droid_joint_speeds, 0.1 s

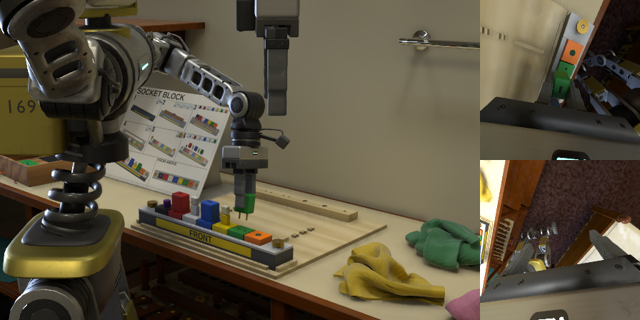R joints -3 115 32 112 -56 104 -145, 313 -345 1229, 0 0 -100, 0 -100 0, 110. L joints 38 85 -65 129 80 -64 8, 280 287 898, -2 -22 -97, -57 -80 20, 25. Torso joints 471. Base. Camera 273 -1180 1361, 0 97 -24, 100 0 0

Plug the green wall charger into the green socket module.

[0.00, 0.00, 0.00, 0.00, 0.00, 0.00, 0.00, 0.00, 0.07, -0.23, 0.02, 0.00, -0.03, -0.27, -0.23, 0.99, 0.000, 0.000, 0.000, 0.00]
